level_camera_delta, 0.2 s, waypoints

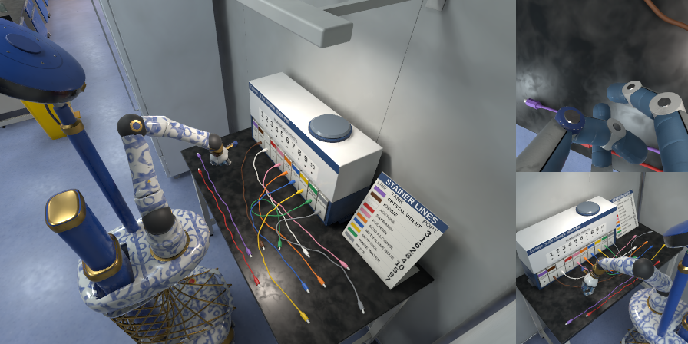R -213 976 1071, 1 87 49, 0 49 -87, 21, tips 0 28 101, 12 7 146, -12 7 146. Base. Camera 1892, -2 70 71, 100 3 0

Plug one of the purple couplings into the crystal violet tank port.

R456501528500484501499t500500501i500500500m500500500 B500500500
